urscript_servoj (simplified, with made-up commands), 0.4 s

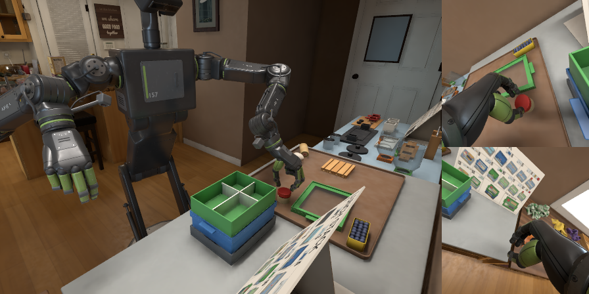R joints 28 67 -15 119 61 -84 32, 444 -352 214, -6 1 -100, 100 1 -6, 16, tips 15 31 124, 24 62 125, 6 63 125, -10 40 66, -21 39 60. L joints 85 38 -111 98 44 -73 106, 541 210 69, -1 -1 -100, -86 -50 1, 31, tips 15 -24 124, 23 -70 125, 6 -70 125, -10 -40 66, -21 -39 60. Torso joints 453. Base. Camera 966 -382 512, -73 55 -40, 60 80 0
right: servoj([0.4881, 1.1761, -0.2556, 2.0825, 1.0586, -1.4664, 0.5656])
right: rq_move(211)
right: set_thumb([0.015, 0.031, 0.124])
right: set_index([0.024, 0.062, 0.125])
right: set_middle([0.006, 0.063, 0.125])
right: set_ring([-0.010, 0.040, 0.066])
right: set_little([-0.021, 0.039, 0.060])
left: servoj([1.4893, 0.6709, -1.9346, 1.7142, 0.7676, -1.2672, 1.8523])
left: rq_move(174)
left: set_thumb([0.015, -0.024, 0.124])
left: set_index([0.023, -0.070, 0.125])
left: set_middle([0.006, -0.070, 0.125])
left: set_ring([-0.010, -0.040, 0.066])
left: set_little([-0.021, -0.039, 0.060])
set_torso([0.453])
set_base([0.000, 0.000, 0.0000])

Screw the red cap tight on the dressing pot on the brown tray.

right: servoj([0.4869, 1.1771, -0.2543, 2.0835, 1.0598, -1.4659, 0.5661])
right: set_index([0.023, 0.063, 0.125])
right: set_middle([0.006, 0.062, 0.125])
right: set_little([-0.021, 0.039, 0.059])
left: servoj([1.4355, 0.4432, -1.8490, 1.4232, 1.0245, -1.6603, 2.3551])
left: set_little([-0.021, -0.039, 0.059])
set_base([0.000, 0.000, -0.0005])
